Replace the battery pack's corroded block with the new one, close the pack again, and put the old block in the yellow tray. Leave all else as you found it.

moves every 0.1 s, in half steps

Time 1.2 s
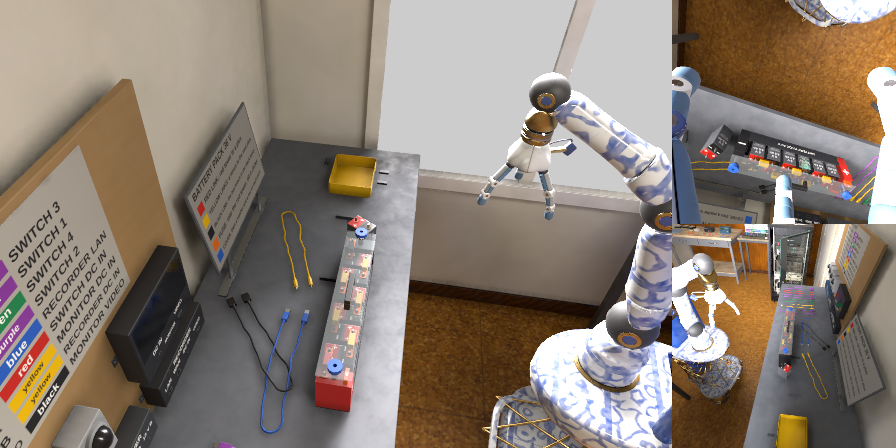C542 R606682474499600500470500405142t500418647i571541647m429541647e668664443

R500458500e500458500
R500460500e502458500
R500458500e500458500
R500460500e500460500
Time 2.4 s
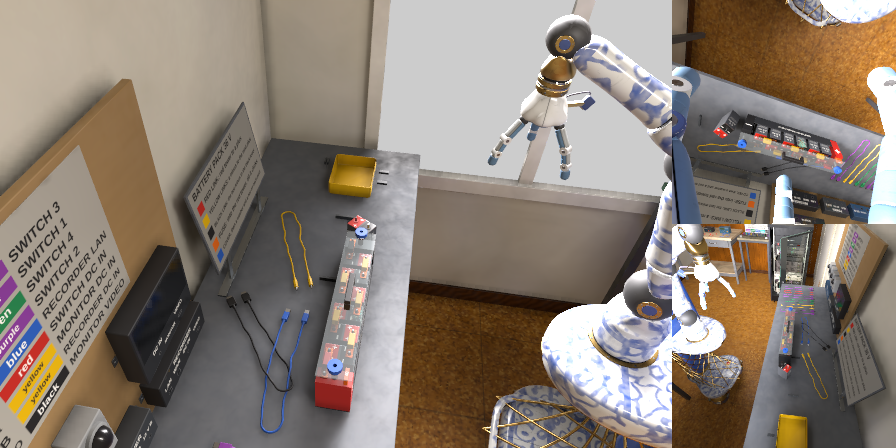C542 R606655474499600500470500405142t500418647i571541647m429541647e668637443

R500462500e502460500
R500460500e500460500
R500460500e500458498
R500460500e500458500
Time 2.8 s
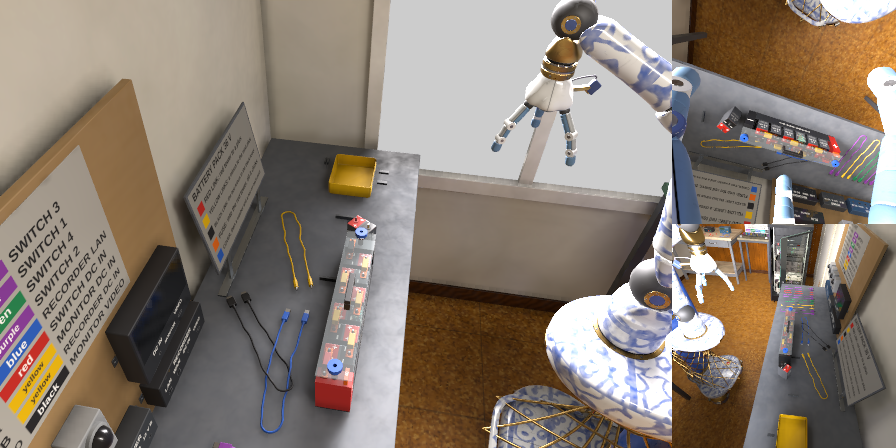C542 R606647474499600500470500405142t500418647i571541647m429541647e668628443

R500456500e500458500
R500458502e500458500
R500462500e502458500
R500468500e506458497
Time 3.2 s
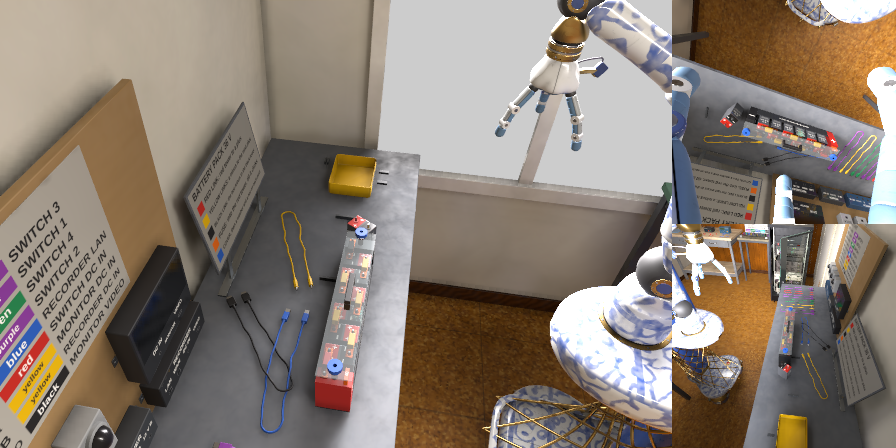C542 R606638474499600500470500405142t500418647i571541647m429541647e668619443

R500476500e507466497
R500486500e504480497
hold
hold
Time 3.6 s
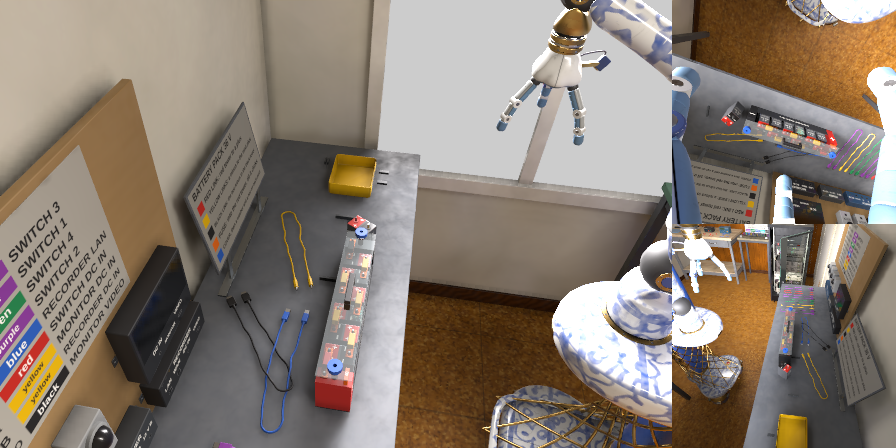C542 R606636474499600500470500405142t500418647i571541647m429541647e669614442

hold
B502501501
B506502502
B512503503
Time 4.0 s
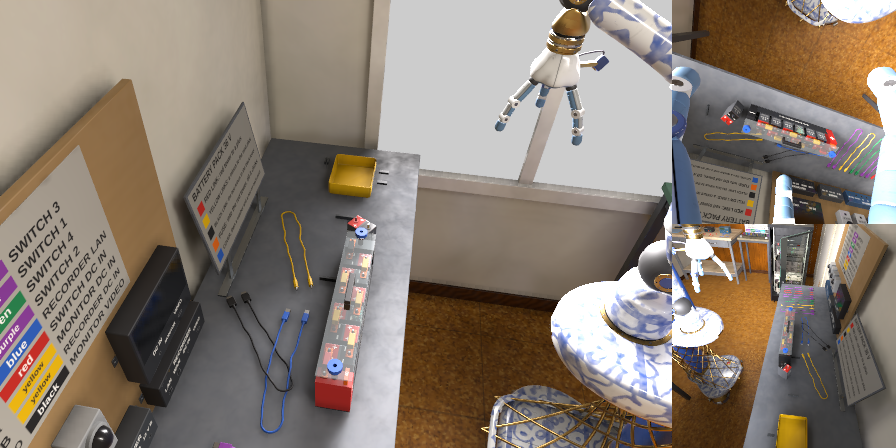C542 R604635473499600500470500405142t500418647i571541647m429541647e667614442

B518505505
R498500500 B524506506
B529508508
B533509509
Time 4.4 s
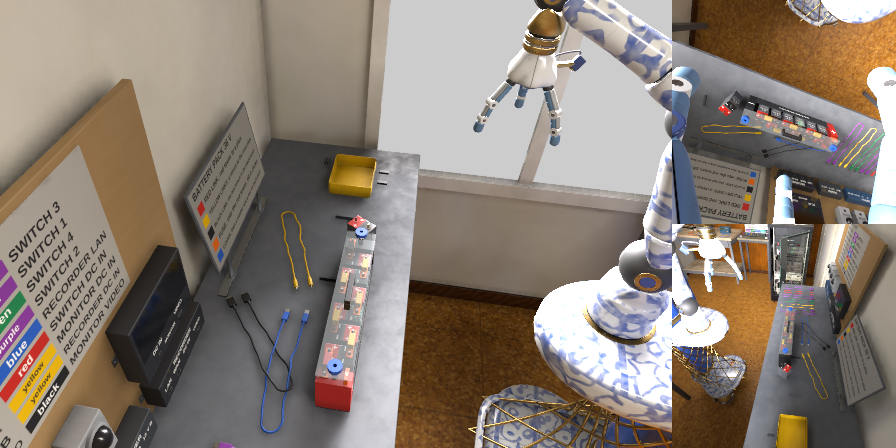C542 R592636472499600500472500404142t500418647i571541647m429541647e657614442

B537510510
B541511511
B544513512
B545513513
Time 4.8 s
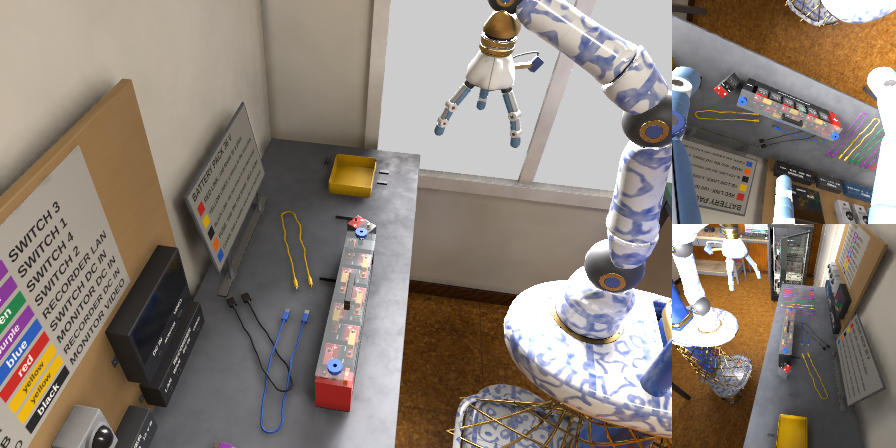C542 R572636469499600500475500403142t500418647i571541647m429541647e639614441

B547513513
B548513513
B547514513
B546514513
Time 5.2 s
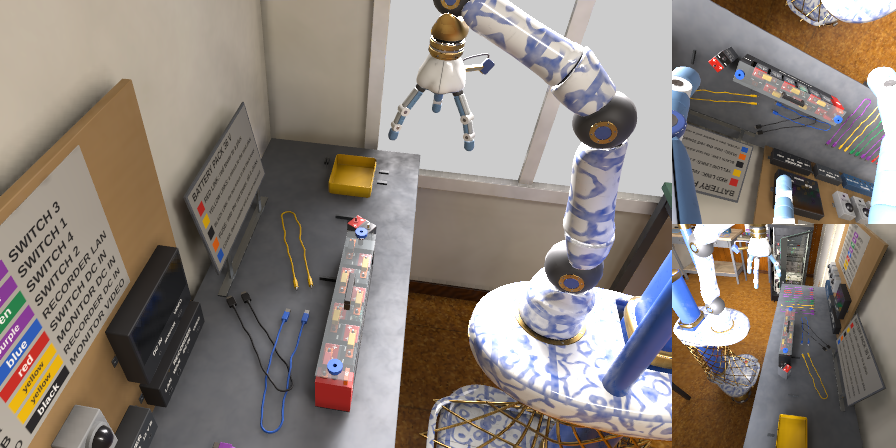C542 R549636465499600500479500402142t500418647i571541647m429541647e617614440

B544513512
B543512512
B540510511
B537510510
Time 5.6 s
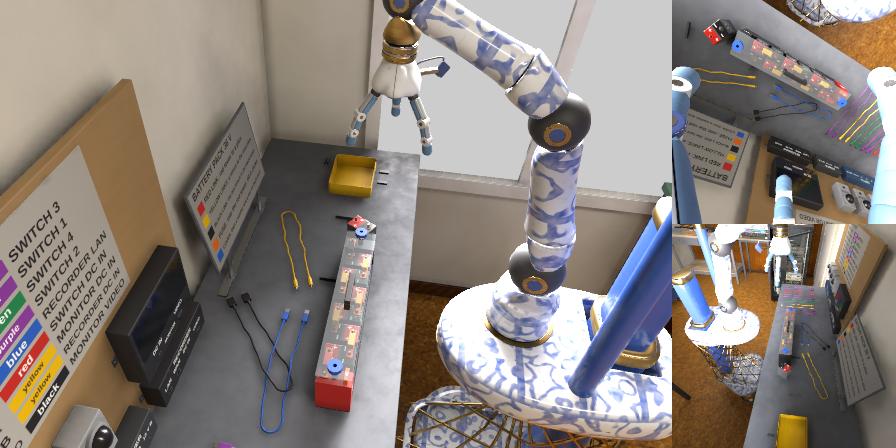C542 R529635460499600500483500402142t500418647i571541647m429541647e597614438

B532509509
B527508507
B523506506
B517504505
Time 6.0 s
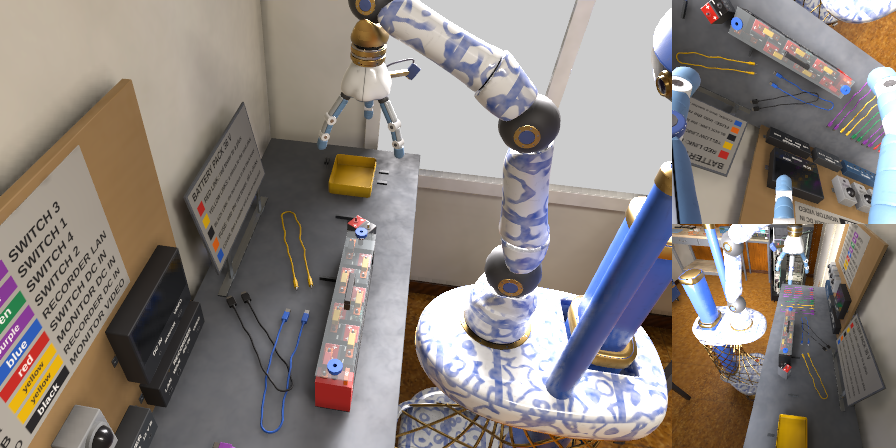C542 R516636457499600500485500401142t500418647i571541647m429541647e584614436

B511503503
B505502501
hold
hold
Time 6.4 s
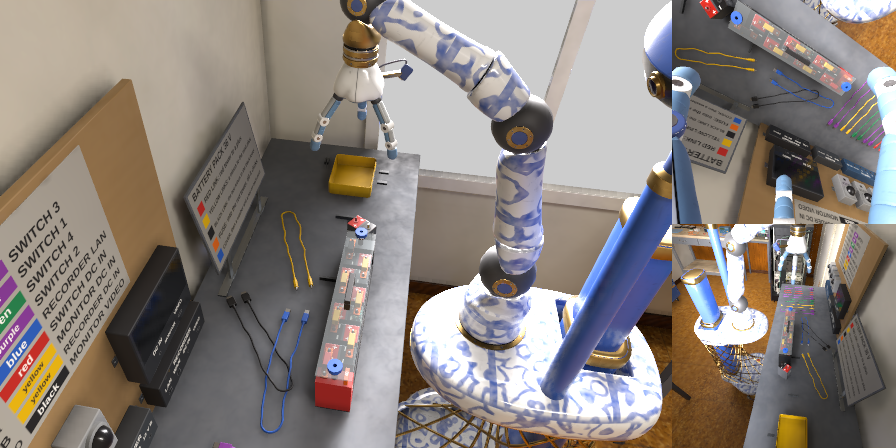C542 R514635457499600500485500401142t500418647i571541647m429541647e581614435

hold
hold
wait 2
R496508491500518500500t500504500i497498500m503498500
R492522477500540500500t500509500i492495500m508495500
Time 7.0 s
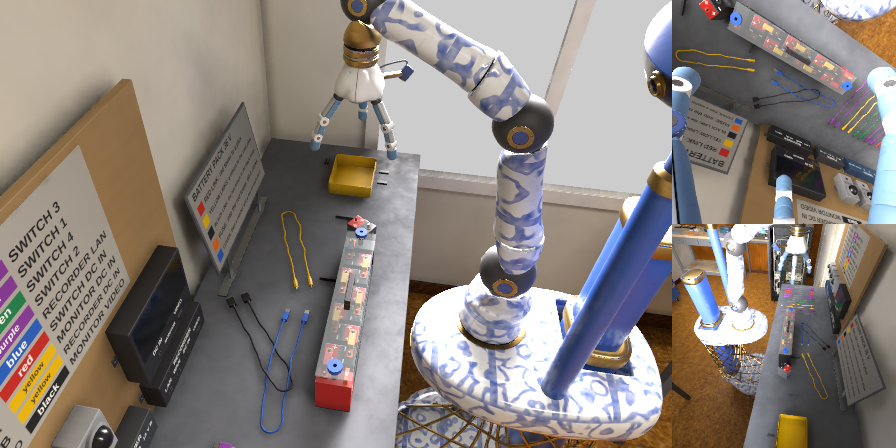C542 R514636456499600500480500402142t500419647i570540647m430540647e582614435

R487544462500566500500t500512500i490494500m510494500
R482562450500588500500t500510500i491495500m509495500
R481572443500600500500t500507500i491495500m509495500
R480574441500602500500t500505500i491495500m509495500
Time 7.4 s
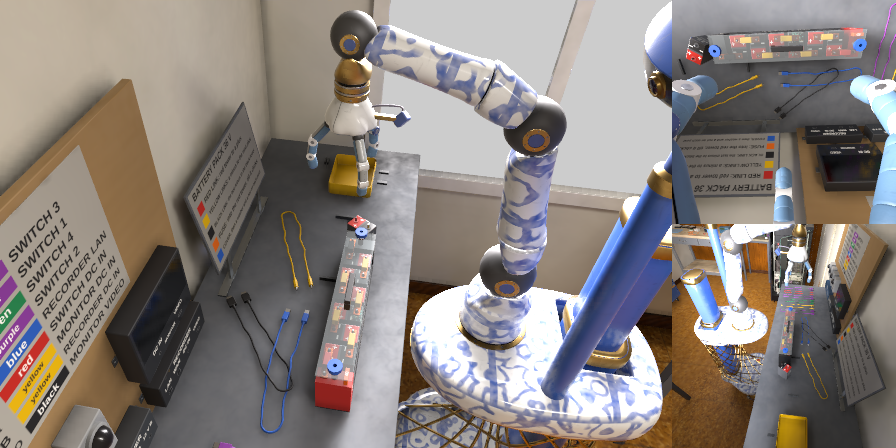C542 R511649446500600500427500431119t500432647i558533647m442533647e586614432

R483576442500604502500t500505500i491495500m509495500
R485576442500604502500t500506500i491495500m509495500
R489576441498604502500t500507500i491495500m509495500
R489576441498606502500t500508500i491494500m509495500
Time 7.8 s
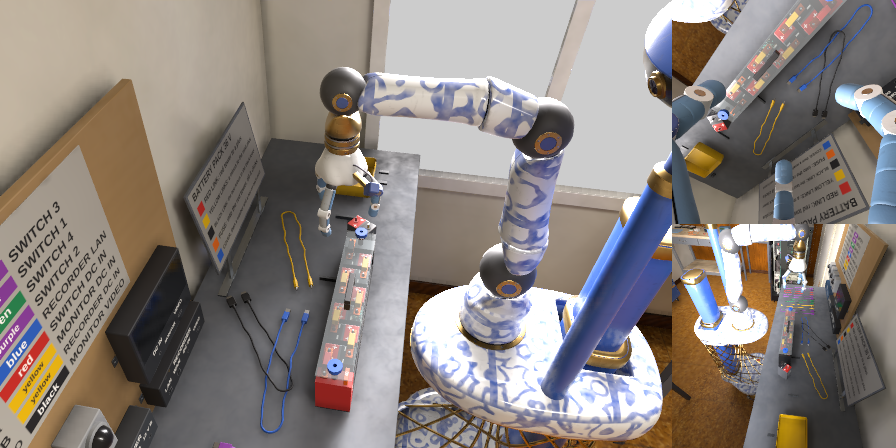C542 R507666433500600500400500502097t500440647i547527647m453527647e588613431

R490576439500606502500t500508500i490494500m510494500
R492576438500606502500t500508500i490494500m510494500
R495576440498604502500t500508500i490494500m510494500
R496576440498604502500t500508500i489494500m511494500
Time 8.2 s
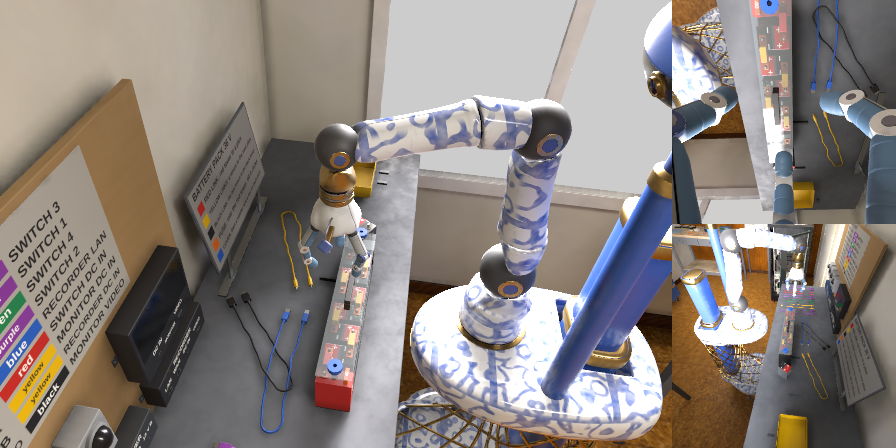C542 R505683419500600501431499573073t500450647i536520647m464521647e586614430

R496576440498606500500t500510500i489494500m511494500
R498576439498604502500t500512499i495497499m505497499
R502578438500606502500t500512499i495497499m505497499
R505574440500604502500t500512500
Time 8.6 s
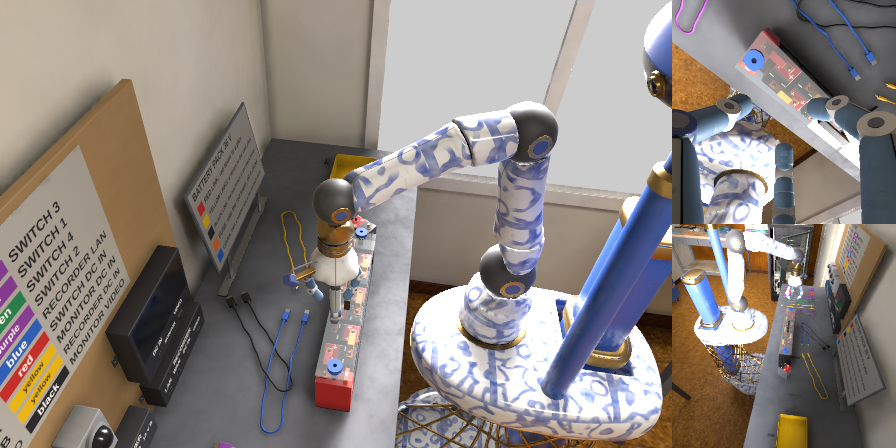C542 R505700406500600501503499600050t500463646i527515646m473515646e580614428

R505574440500604502500t500503499i493496498m507496498
R504570446498594502500t500515495i477487490m523487490
R505558460498566502500t500503500i500500501m500500501
R502542479498538500500t500510498i492496497m508496497
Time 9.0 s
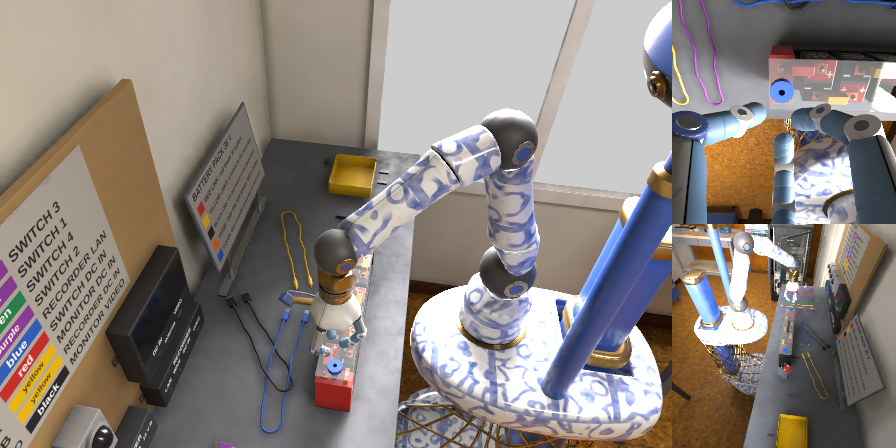C542 R506715394500600501564499577020t500476644i513507642m487507642e572616426

R500520492500516500500t500496503i512507505m488507505
R500506498500506500500
hold
hold
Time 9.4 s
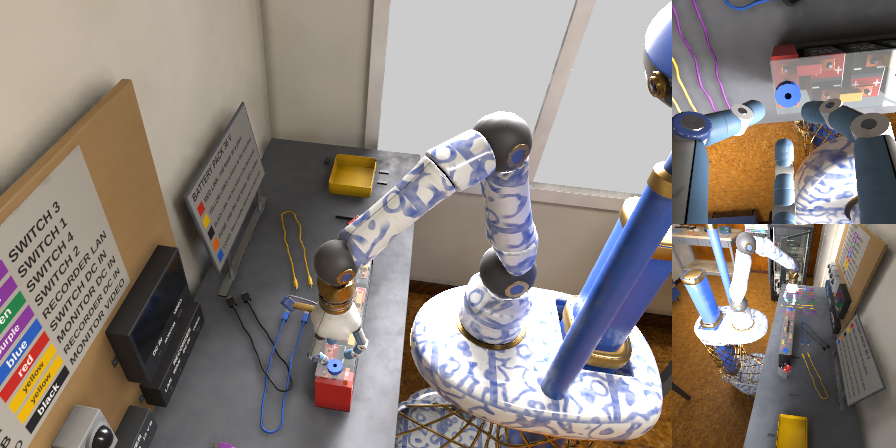C542 R506718393501600500570499571038t500472647i523513647m477514647e571617425

hold
hold
R500516502
R501534504
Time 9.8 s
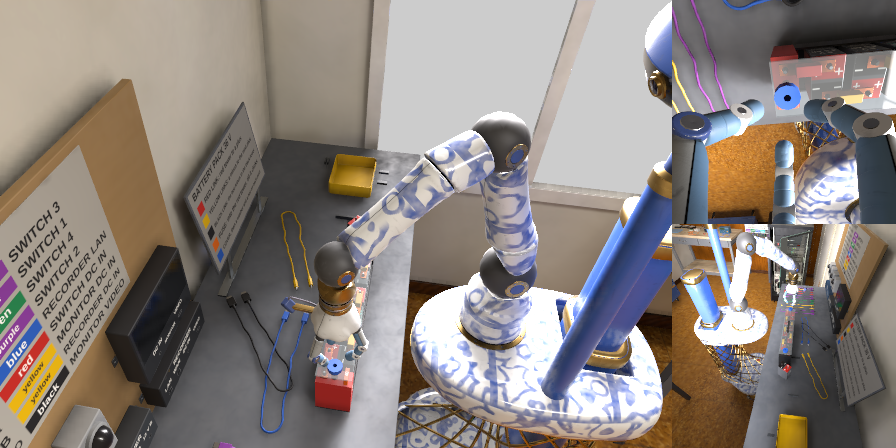C542 R506720394500600500570499572041t500472647i524514647m476514647e570617425

R501552506498498502500
R502562508
R501552506
R500538502
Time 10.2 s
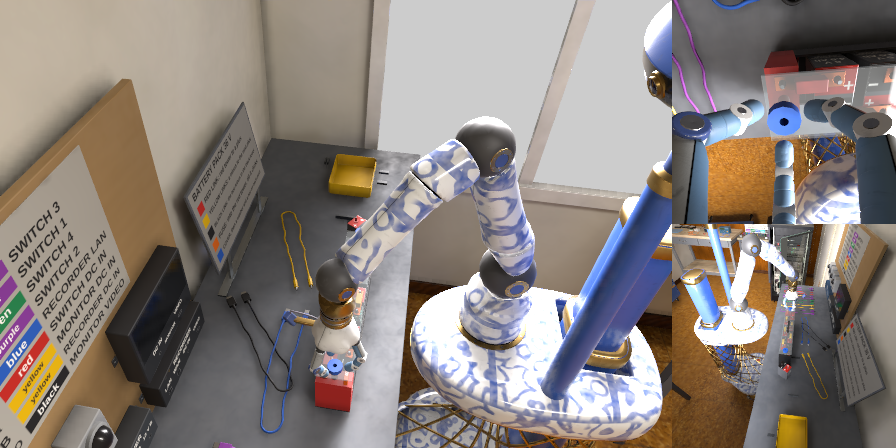C542 R506732395500600500569500572041t500472647i524514647m476514647e565619424

R500518500
R500504500
hold
hold
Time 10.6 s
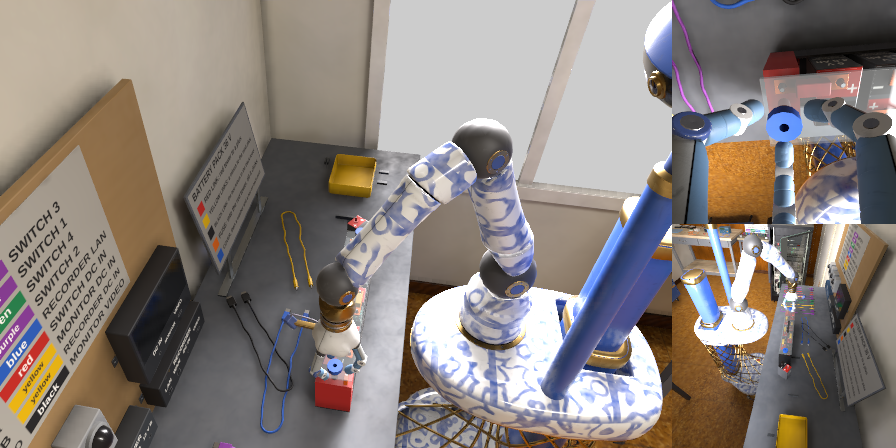C542 R507733395499600500569501572041t500472647i524514647m476514647e563619424

R500500500500498500500t500503500i497498500m503498500
R500500500500496500500t500506500i495497500m505497500
R500500502500496500500
R500500502500494500500t500506500i495497500m505497500
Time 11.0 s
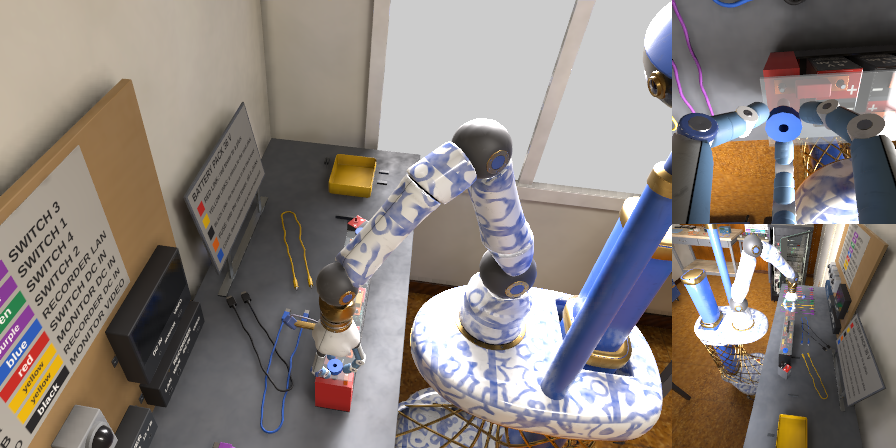C542 R507733395499600500567501574031t500477647i520512647m480512647e563619424

R500500500500482500500t500502499i497498499m503498499
R500500500500464500500t500505498i493496497m507496497
R500500500500432498500t500508496i491494495m511494494
R500498500500400498500t500509496i490493494m513494494
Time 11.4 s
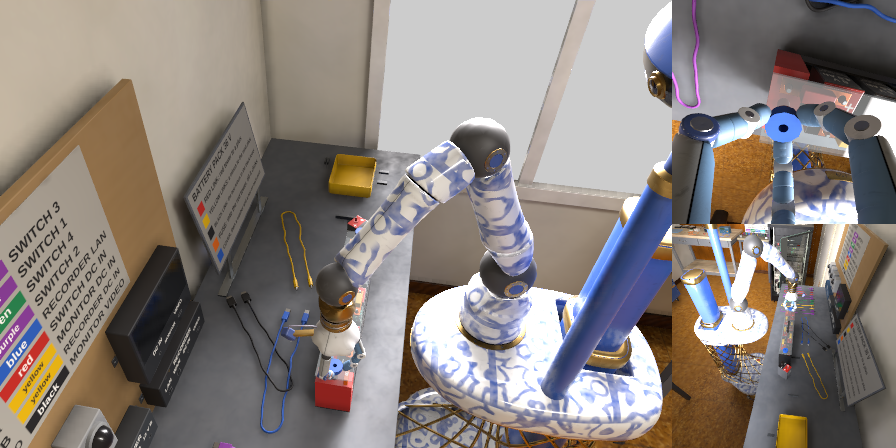C542 R507733395500600500534500594027t500479646i517511646m481510646e563620425

R500498500500386500500
R500498500500384500500t500510496i489492494m514494493e490502522
R500498500500384498500t500511495i487491493m516493492
R498498500498386498500i486490492
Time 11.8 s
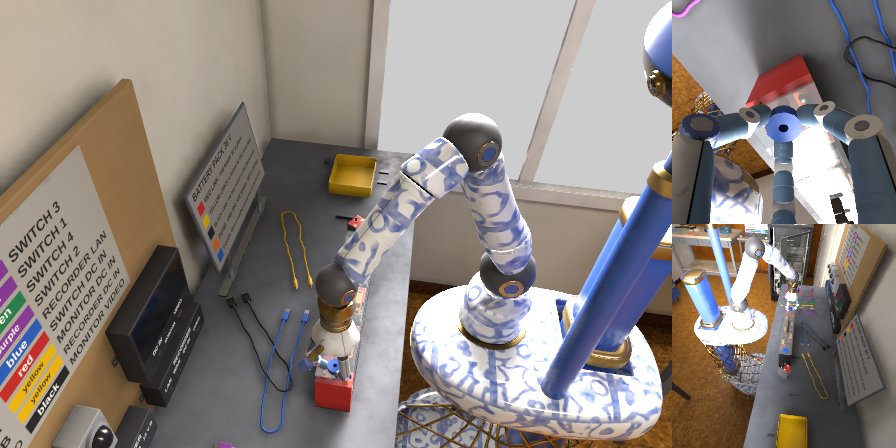C542 R507733395500600500451500587026t500479646i517511646m481510646e561620429

R500498500498384498500t500512495m516493492
R500498500500384500500
R500498500500386500500
R500498500500384498500
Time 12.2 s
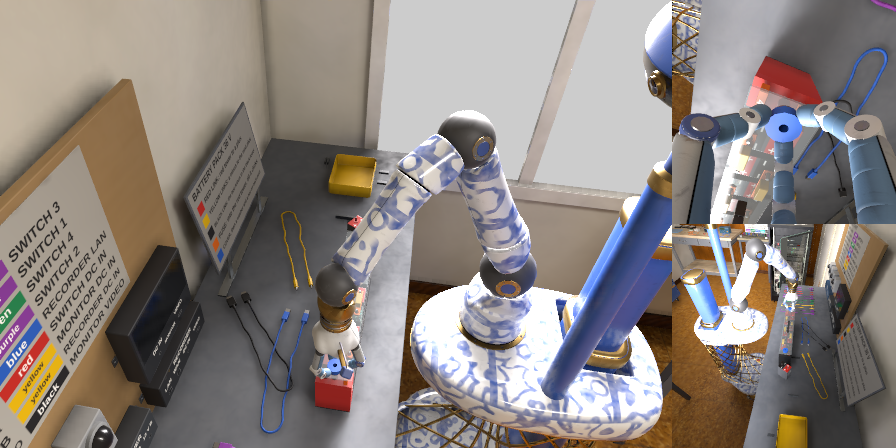C542 R506733395500600500402500519025t500480646i517510646m482510646e559621432

R500498500500384498500e485510529
R500498500500384498500
R500498500500382498500
R500498500500382498500
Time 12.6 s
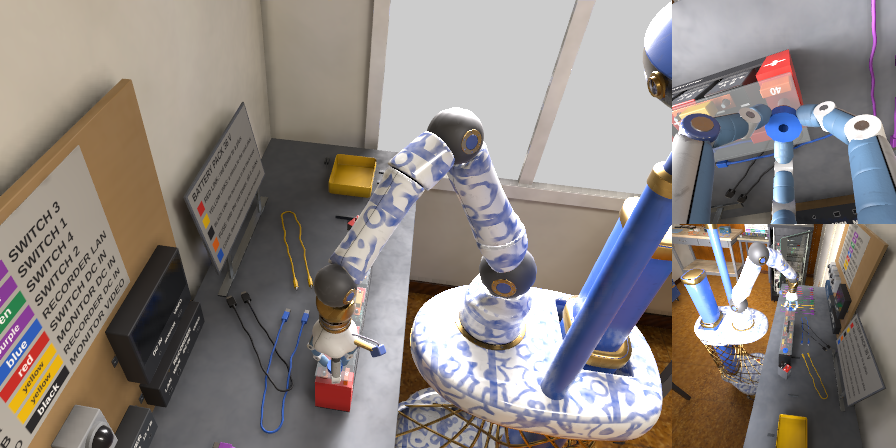C542 R506733395501600500423501437026t500479646i517510646m482510646e556623438

R500498500500386500500
R500498500498384500500e481516538
R500498500500386498500
R500498500500386498500
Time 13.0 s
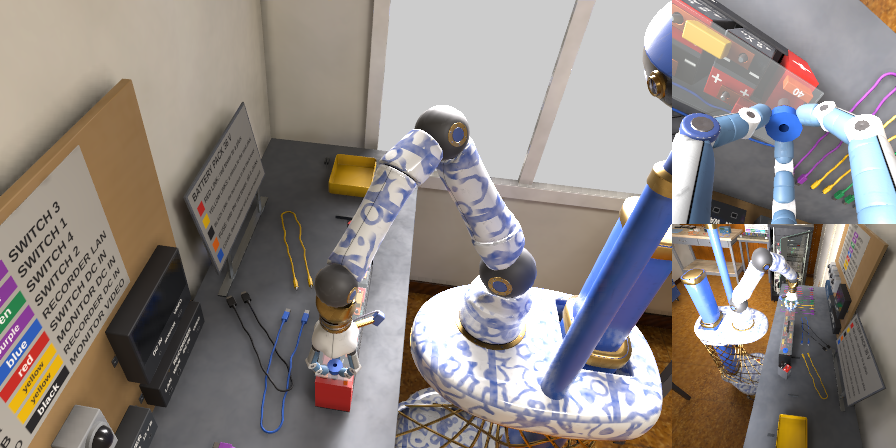C542 R507733395500600501499501400025t500480646i518510646m482511646e552626446

R500498500500384500500
R500498500500386500500e474530544
R500500500500384498500
R500500500500384498500
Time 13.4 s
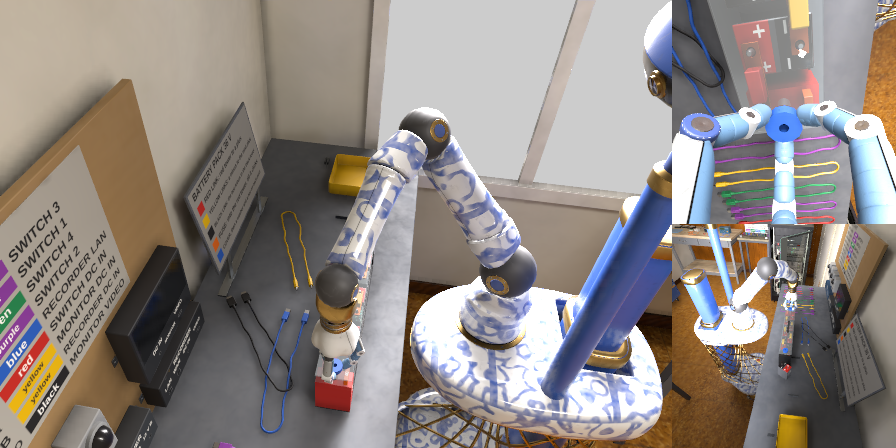C542 R507733395500600500575500434025t500480646i518511646m482511646e546633455

R500500500500386500500
R500500498500388500500
R500498498500400498500e474542534
R500498498500416498500
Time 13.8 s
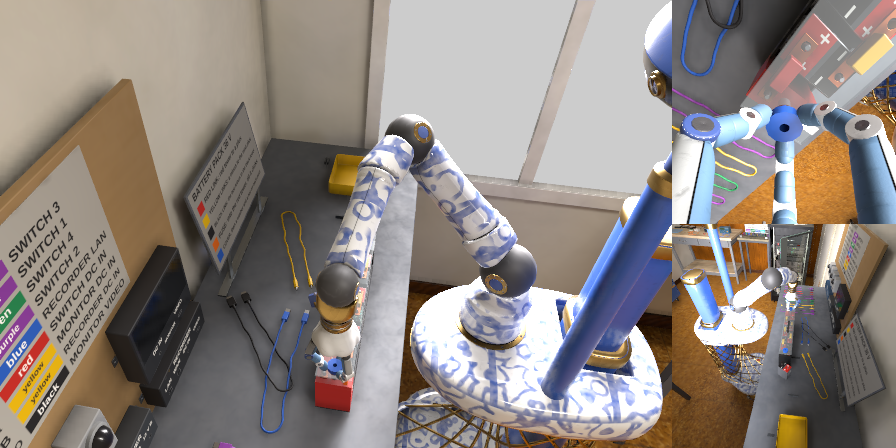C542 R507733395500600500600500507025t500480646i518511646m482511646e540641463

R498500500500452500500
R500500500500484500500
hold
Rt500509496i489491494m512493494
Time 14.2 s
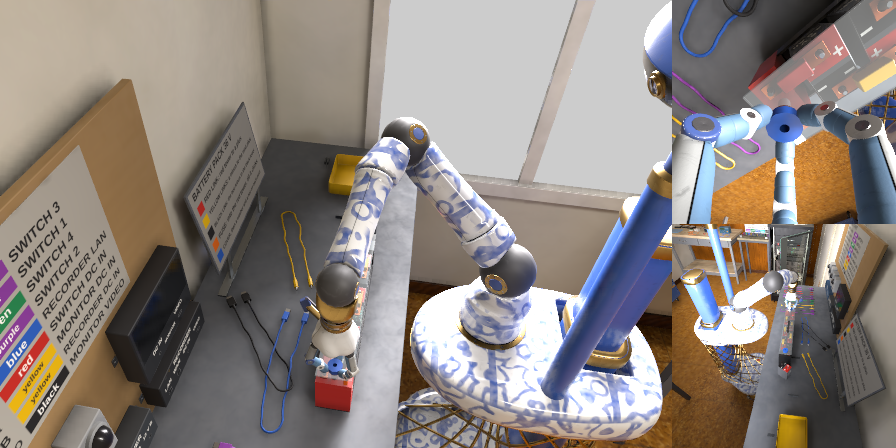C542 R507733395500600500598500521025t500480646i518511646m482511646e539644465

R500500498500502500500t500505498i493494497m508495497
R500500498500510500500t500502499i498498499m503498499
R500500500500522500500t500499500i500501500m499500500
R500500500500536500500t500499500i500501500m499500500
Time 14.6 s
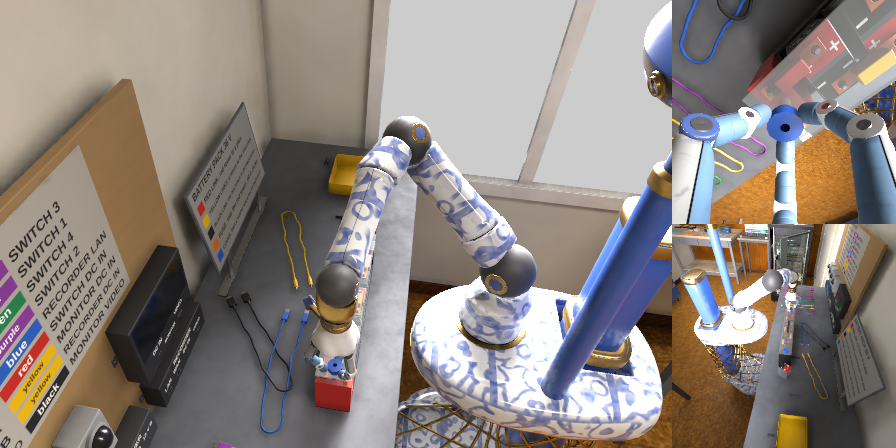C542 R506733395500600500600500510029t500479646i520511646m481512646e540643464

R500500500500552500500t500498500i500501500m498500500
R500500500500578500500t500498500i501501500m498501500
R500498502500600502500t500498500i501502500
R500498500500612502500i501502499e526462464
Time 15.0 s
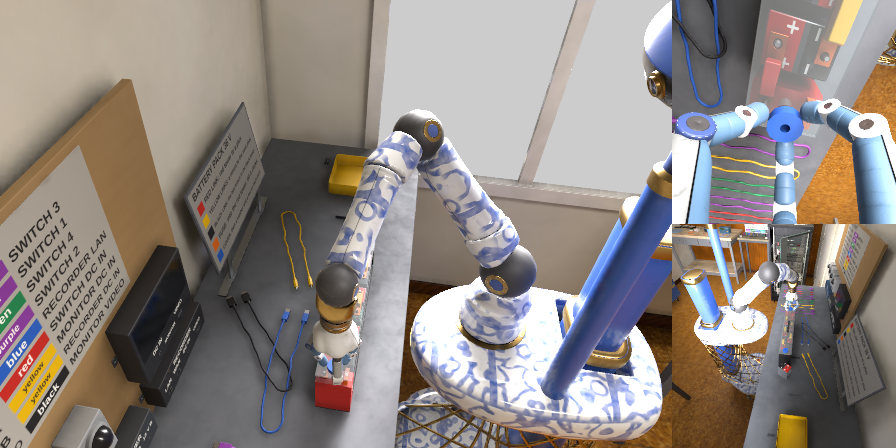C542 R506733395499600500586501449033t500476646i521513647m479513646e544636458

R500498500500612500500
R500500502500614500500t500499500i501500500m499500500
R500500500500612502500t500498500m498500500
R500498500500614502500i501500501
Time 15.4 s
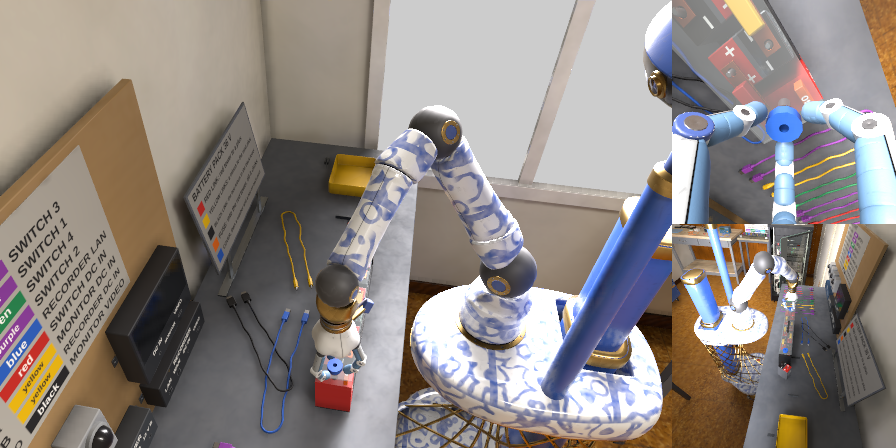C542 R506733395500600500518501402035t500475646i522513646m478513646e549629450

R500498500500614500500e522480465
R500498502500612500500
R500500502500612500500
R500500500500610500500
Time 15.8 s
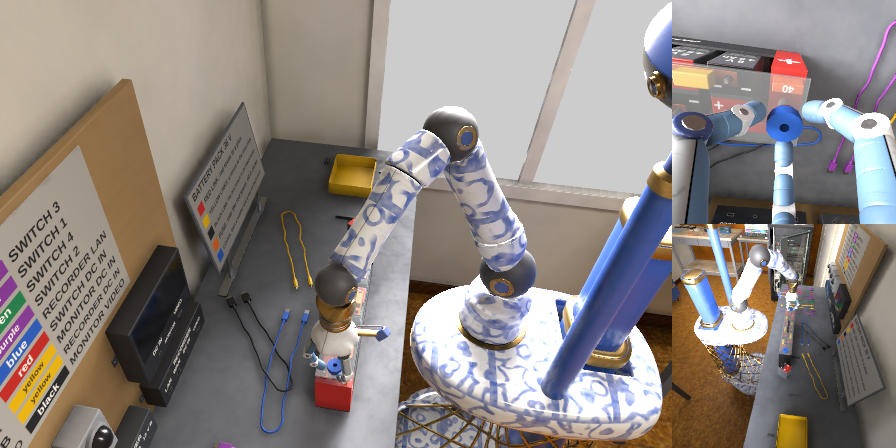C542 R507733395500600500438500422037t500474646i523513647m477513646e554624442

R500498500500612500500
R500498500500612502500
R500500502502614502500e512492477
R500500502500612500500
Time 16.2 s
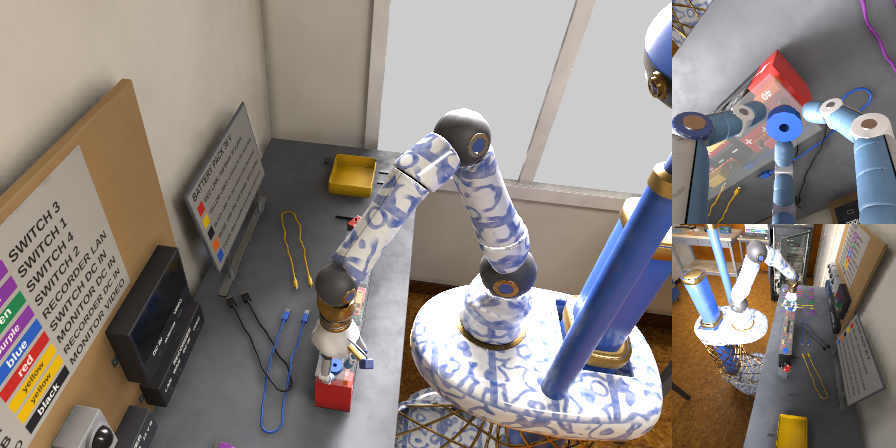C542 R507733395501600500400501494037t500474646i523513647m477513646e558622436

R500498500500612500500
R502498500500612502500
R500500500500612502500
R500500500500614500500
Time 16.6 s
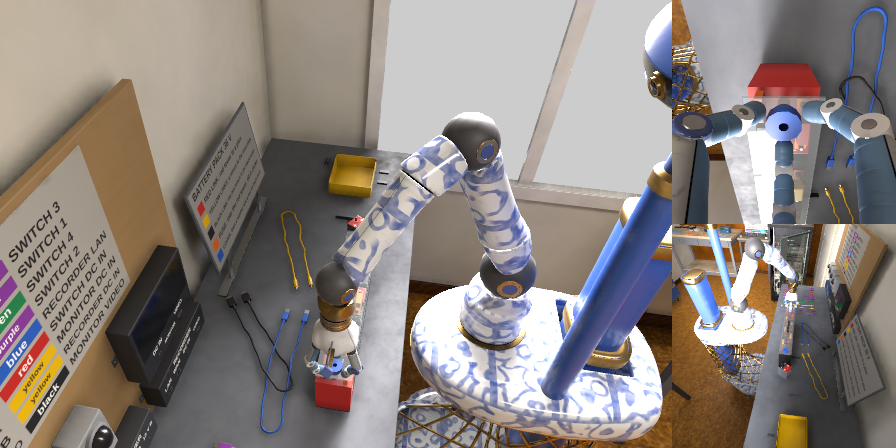C542 R507733395500600499430501571037t500474646i523513647m477513646e560620431

R500500500500614500500
R500498500500612502500
R500498502502614502500
R500500500500612500500
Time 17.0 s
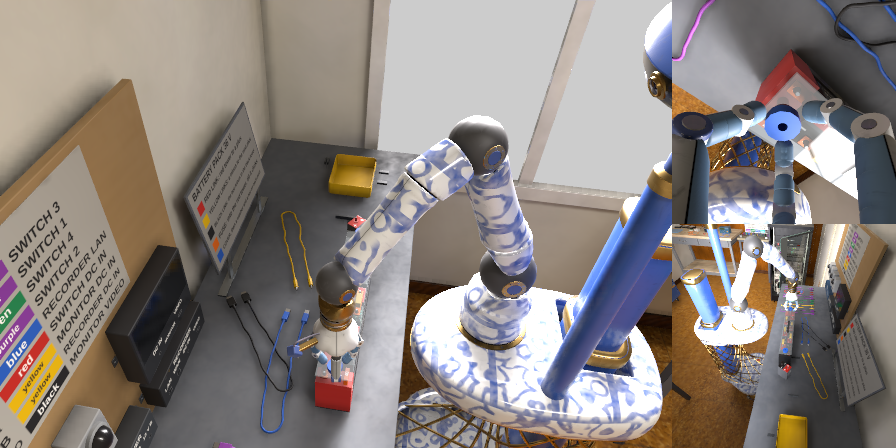C542 R507733395500600500507500600037t500474646i523513647m477513646e562620427

R500500500500612500500
R500500500502598502500e503498493
R500500500502578502500
R500500500500546500500
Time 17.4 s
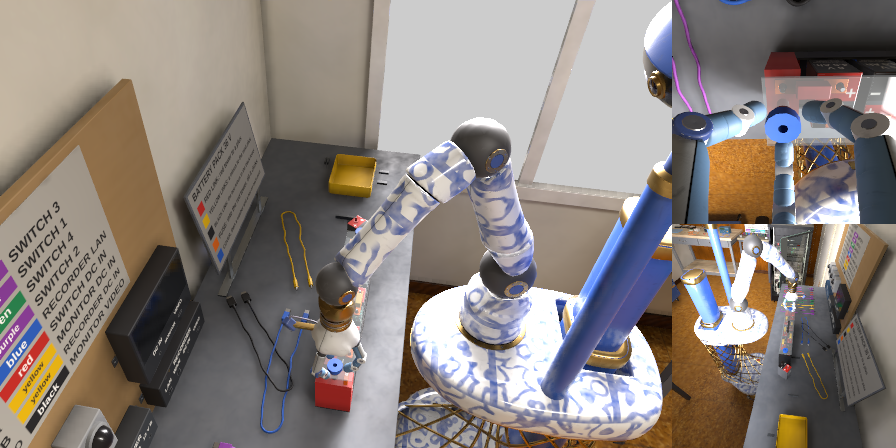C542 R506733395500600500567500574037t500474646i523513647m477513646e563619425

R500498500500516500500
hold
hold
R500500500500498500500t500502500i498498500m502499500
R500500500500494500500t500504500i496497500m504498500
